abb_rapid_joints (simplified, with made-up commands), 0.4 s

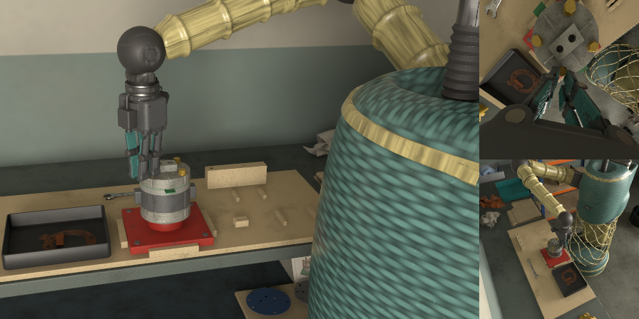R joints 120 23 68 111 114 73 162, 625 57 182, 0 1 -100, -99 -11 0, 12. Torso joints 552. Base. Camera -247 658 642, 66 -65 -38, -69 -72 3
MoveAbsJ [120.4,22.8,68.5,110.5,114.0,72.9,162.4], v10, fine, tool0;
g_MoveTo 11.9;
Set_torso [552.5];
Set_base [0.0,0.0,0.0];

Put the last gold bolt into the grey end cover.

MoveAbsJ [132.9,15.6,53.2,109.5,127.0,60.2,172.5], v200, fine, tool0;
g_MoveTo 0.2;
Set_torso [551.7];
Set_base [0.1,0.1,0.0];
